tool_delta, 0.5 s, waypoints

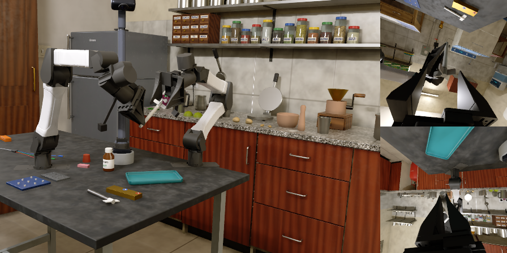R -157 200 1251, 62 58 52, -72 17 67, 11. L -101 143 1328, -54 28 -79, 84 13 -53, 70. Camera 412, 1 16 99, 100 -4 0

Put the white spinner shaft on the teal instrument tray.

R500501500500500500495 L499497503463500395492
